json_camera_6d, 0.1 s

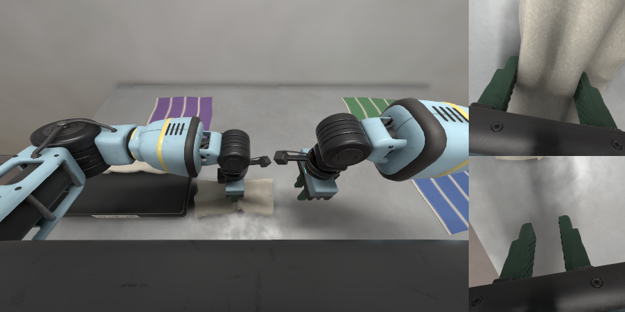R 183 95 449, 0 59 81, -1 -81 59, 26. L -1 108 526, -1 57 82, 4 82 -57, 56. Base. Head 0 55. Camera 1312, 0 -57 -82
{"right": {"position": [0.183, 0.095, 0.449], "rotation": [-1.000, 0.008, -0.006, -0.010, -0.810, 0.586], "gripper": 0.026}, "left": {"position": [-0.001, 0.108, 0.526], "rotation": [0.999, -0.028, 0.026, 0.037, 0.818, -0.574], "gripper": 0.056}, "base": [0.000, 0.000, 0.000], "head": [-0.001, 0.960]}

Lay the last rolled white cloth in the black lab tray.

{"right": {"position": [0.182, 0.096, 0.449], "rotation": [-1.000, 0.008, -0.005, -0.010, -0.810, 0.586], "gripper": 0.026}, "left": {"position": [-0.001, 0.108, 0.526], "rotation": [0.999, -0.027, 0.025, 0.037, 0.818, -0.574], "gripper": 0.046}, "base": [0.000, 0.000, 0.000], "head": [0.000, 0.959]}
